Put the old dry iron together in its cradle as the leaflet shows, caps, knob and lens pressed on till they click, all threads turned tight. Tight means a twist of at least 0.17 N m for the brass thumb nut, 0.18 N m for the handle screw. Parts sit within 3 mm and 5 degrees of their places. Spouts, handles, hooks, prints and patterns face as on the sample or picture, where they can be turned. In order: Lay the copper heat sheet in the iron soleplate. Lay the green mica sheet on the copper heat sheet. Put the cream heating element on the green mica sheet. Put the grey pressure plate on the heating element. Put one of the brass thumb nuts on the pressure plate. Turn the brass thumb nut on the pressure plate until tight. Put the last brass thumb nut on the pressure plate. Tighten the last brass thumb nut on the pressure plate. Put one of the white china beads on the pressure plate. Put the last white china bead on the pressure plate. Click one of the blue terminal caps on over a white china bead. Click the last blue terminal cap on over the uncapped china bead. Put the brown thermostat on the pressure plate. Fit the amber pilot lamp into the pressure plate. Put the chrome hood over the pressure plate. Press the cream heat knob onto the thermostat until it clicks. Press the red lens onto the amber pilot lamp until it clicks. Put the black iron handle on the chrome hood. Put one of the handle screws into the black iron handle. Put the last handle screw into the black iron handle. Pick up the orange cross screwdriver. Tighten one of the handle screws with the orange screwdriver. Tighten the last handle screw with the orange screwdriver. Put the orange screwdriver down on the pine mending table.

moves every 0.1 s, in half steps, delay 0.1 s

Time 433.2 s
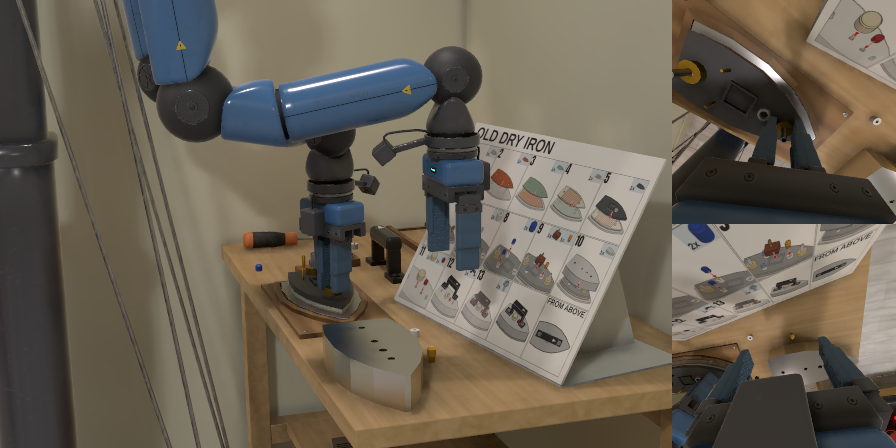C513 R536595600500600500527500404094e456542598 L497617646500600500556500417022e434541692

L498500499500604500500
L498500499500592500500
L498500499499574502511
L498500499499542502500
L498500499500514500500
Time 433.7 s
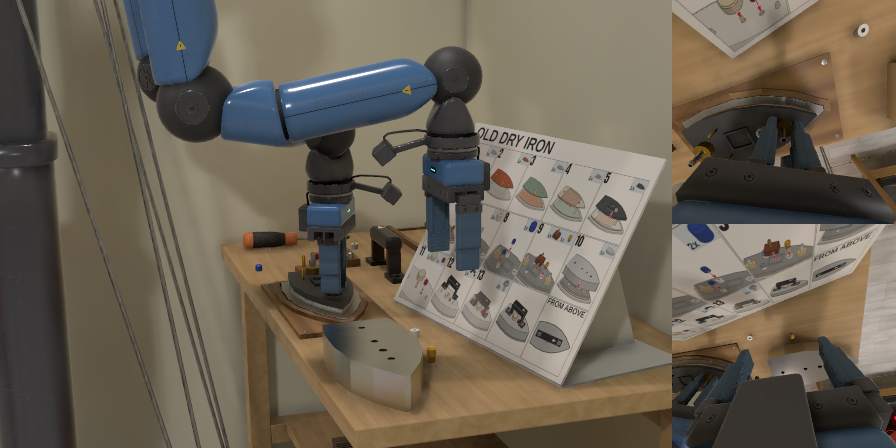C513 R536595600500600500527500404094e456542598 L497617646500600500471500404022e434541692

hold
hold
hold
L500500500500470500500
L500500500500438500500
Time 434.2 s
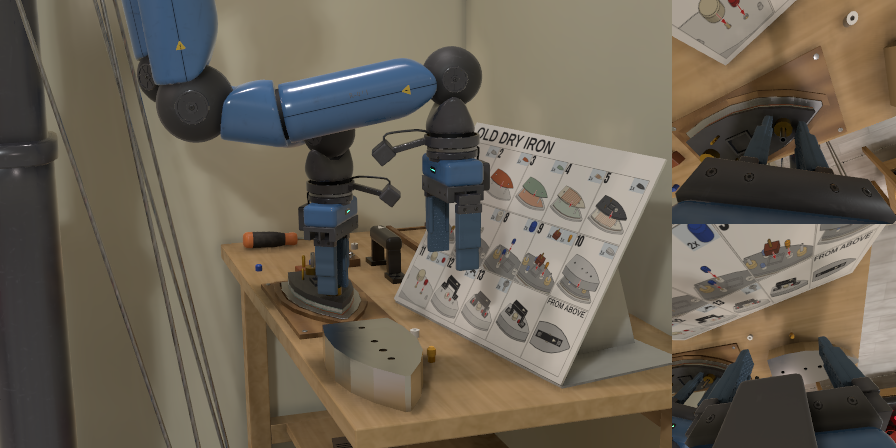C513 R536595600500600500527500404094e456542598 L497617646500600500467500405033e434541692

L500498500500416500500
L500498500500404500500
L499500502500400500500
L499500502500398500500
L500498500500398500500
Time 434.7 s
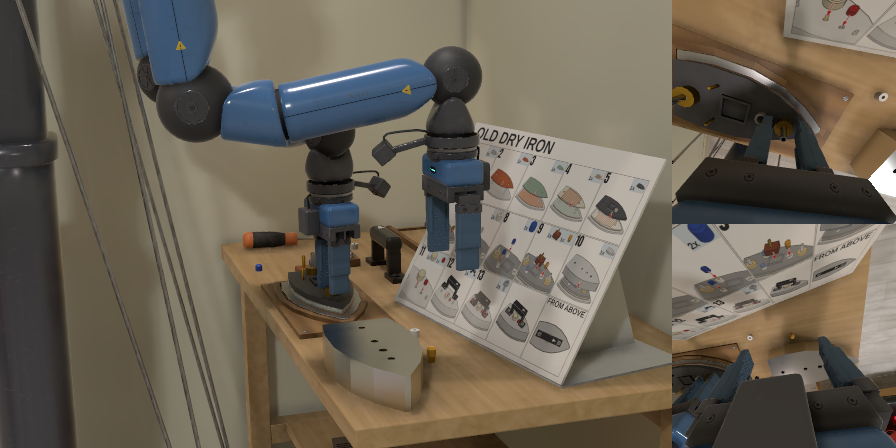C513 R536595600500600500527500404094e456542598 L497617646500600500558500419033e433541692

L500498500500398500500
L500500500500398500500
L500500500500398500500
L500500500500398500500
L500498500500398500500
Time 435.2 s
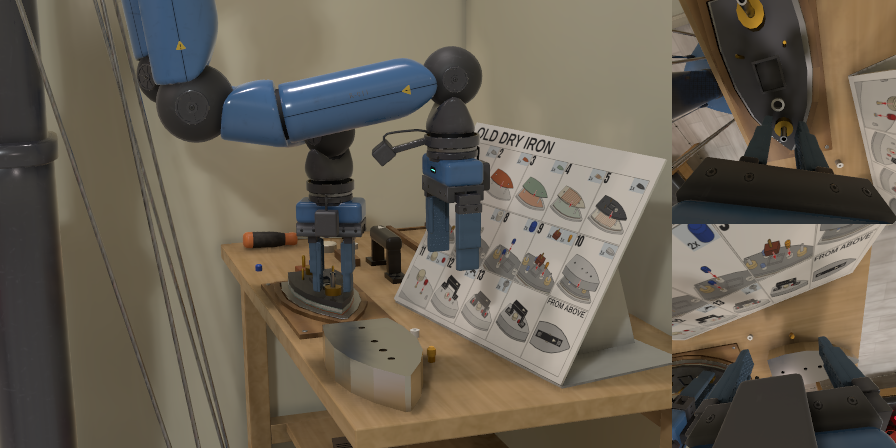C513 R536595600500600500527500404094e456542598 L497617646500600500600500493033e433541692

L500500500500398500500
L500500500500398500500
L500498500500398500500
L500498500500398500500
L498500499500398500500
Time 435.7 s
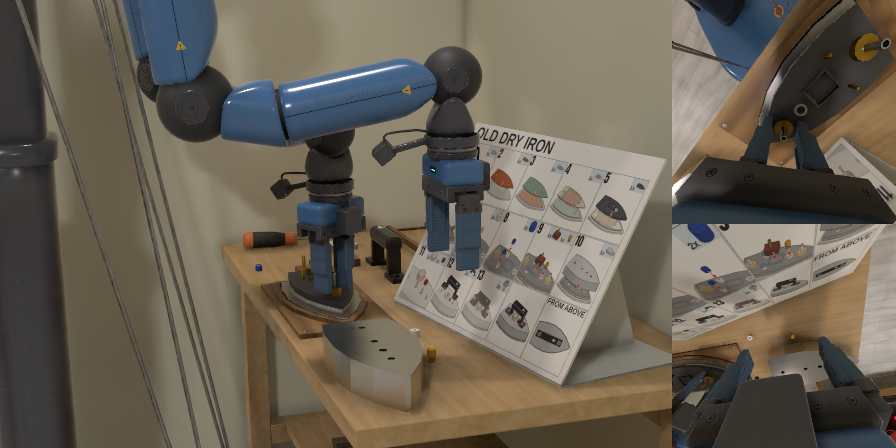C513 R536595600500600500527500404094e456542598 L497617646500600500561500579033e433541692

L498500499500398500500
L500500500500398500500
L500498500499398502500
L500498500500398500500
L500500500500398500500
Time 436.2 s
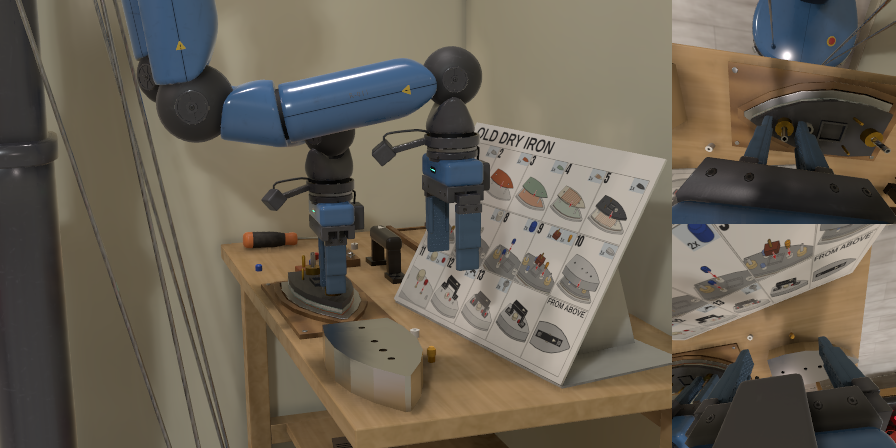C513 R536595600500600500527500404094e456542598 L497617646500600500469500595033e433541692

L500500500500398500500
L500500500500398500500
L500500500500398500500
L500498500500400500500
L500498500500410500500
